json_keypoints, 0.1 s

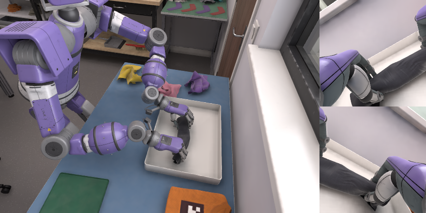R 579 -183 36, 46 7 -89, 89 -4 46, 13, tips 15 23 126, 20 52 126, 3 50 127, -13 48 123. L 571 -27 38, 45 -9 -89, -90 -4 -44, 38, tips 16 -11 125, 21 -65 126, 4 -63 127, -12 -61 121. Base. Camera 578 -669 762, -15 71 -69, 97 23 3
{"right": {"points": [524.0, -192.0, 142.3, 564.7, -182.7, 28.6, 593.6, -184.1, 43.5], "thumb": [15.0, 23.4, 126.0], "index": [19.9, 51.9, 126.0], "middle": [3.1, 50.0, 126.9], "ring": [-13.0, 48.5, 122.5]}, "left": {"points": [517.4, -15.8, 144.8, 544.8, -28.3, 25.0, 597.0, -25.8, 50.9], "thumb": [16.3, -10.8, 124.7], "index": [21.0, -64.8, 125.9], "middle": [3.8, -63.4, 126.6], "ring": [-12.1, -60.9, 121.2]}, "base": [0.0, 0.0, 0.000]}

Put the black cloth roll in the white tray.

{"right": {"points": [524.4, -192.0, 143.5, 567.7, -182.8, 31.5, 585.7, -183.6, 40.2], "thumb": [16.5, 51.4, 118.0], "index": [20.0, 37.1, 119.9], "middle": [4.9, 41.2, 122.9], "ring": [-12.6, 47.2, 121.7]}, "left": {"points": [517.1, -15.0, 145.5, 549.0, -28.0, 28.6, 588.2, -26.0, 47.1], "thumb": [16.5, -35.9, 120.7], "index": [20.3, -54.1, 122.7], "middle": [4.3, -53.5, 122.7], "ring": [-11.8, -59.7, 121.1]}, "base": [-0.1, 0.0, 0.000]}
